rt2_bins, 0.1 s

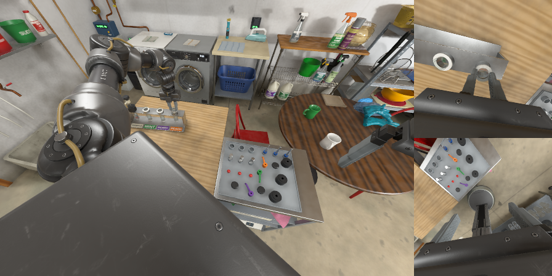R 367 -123 1359, 0 0 -100, 0 -100 0, 110. L 465 647 1014, 0 0 -100, 58 -82 0, 27. Base. Head 42 53. Camera 106 50 1588, 45 40 -80, 66 -75 0

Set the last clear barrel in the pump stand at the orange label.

0 128 128 128 128 128 128 0 127 128 125 128 128 128 207 128 128 128 128 128
